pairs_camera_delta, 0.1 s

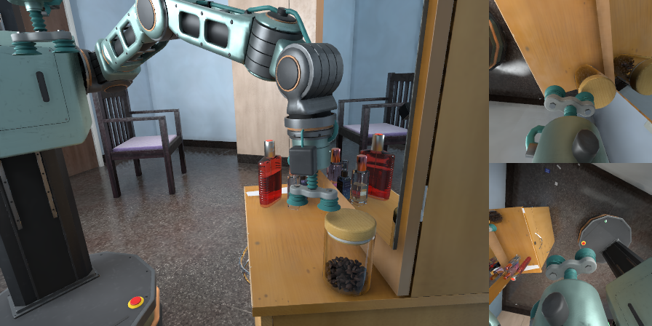R -268 -149 371, 7 94 33, -98 14 -17, 40. L 104 62 412, 10 96 27, 86 5 -50, 40. Camera 913, -5 -95 -29

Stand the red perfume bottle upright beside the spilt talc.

R: position x=-1 y=+0 z=+0 rotation rx=+0.0 ry=+0.0 rz=-0.1 | L: position x=-17 y=-11 z=+3 rotation rx=-2.3 ry=+1.2 rz=-3.4
